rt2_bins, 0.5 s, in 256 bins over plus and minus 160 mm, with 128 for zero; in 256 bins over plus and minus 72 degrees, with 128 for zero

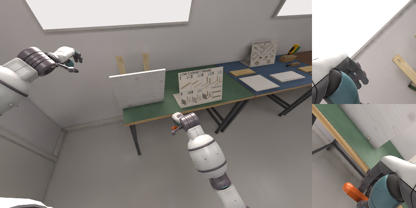R 597 -151 830, 11 -24 -96, 92 39 1, 16, tips 21 40 153, 33 78 154, 9 75 154. L 753 508 1211, 53 21 -82, -84 0 -54, 46, tips 21 -25 153, 34 -91 155, 9 -91 155. Base. Head 2 46. Camera 129 3 1535, 70 3 -72, 4 -100 0

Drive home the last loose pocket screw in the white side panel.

0 138 154 134 121 128 163 253 128 128 128 128 128 128 128 128 128 149 43 127 116 133 128 157 128 128 128 128 128 128 128 128 128 128 128 128 128 128
